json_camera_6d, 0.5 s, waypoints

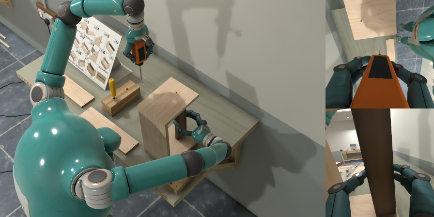R 82 44 1874, -70 -54 47, 71 -52 47, 53, tips 0 -35 145, 12 35 146, -12 37 146. L -89 -199 1640, 4 64 77, -80 47 -36, 35, tips 0 26 145, 12 -26 146, -12 -26 146. Base. Camera 1605, -3 -65 -76
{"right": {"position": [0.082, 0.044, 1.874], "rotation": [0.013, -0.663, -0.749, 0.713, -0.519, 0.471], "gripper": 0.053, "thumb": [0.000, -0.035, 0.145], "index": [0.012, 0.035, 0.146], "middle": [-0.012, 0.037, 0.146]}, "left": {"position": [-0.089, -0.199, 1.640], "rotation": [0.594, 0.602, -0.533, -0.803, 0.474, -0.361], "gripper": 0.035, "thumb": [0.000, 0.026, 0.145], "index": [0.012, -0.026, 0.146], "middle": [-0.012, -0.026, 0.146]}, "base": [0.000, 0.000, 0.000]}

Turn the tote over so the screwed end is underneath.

{"right": {"position": [0.088, 0.050, 1.888], "rotation": [0.048, -0.694, -0.719, 0.710, -0.483, 0.513], "gripper": 0.038, "thumb": [0.000, 0.002, 0.131], "index": [0.012, 0.001, 0.135], "middle": [-0.012, 0.003, 0.136]}, "left": {"position": [-0.089, -0.199, 1.639], "rotation": [0.595, 0.602, -0.533, -0.803, 0.475, -0.360], "gripper": 0.020, "thumb": [0.000, -0.011, 0.127], "index": [0.012, 0.003, 0.136], "middle": [-0.012, 0.004, 0.134]}, "base": [0.000, 0.000, 0.000]}
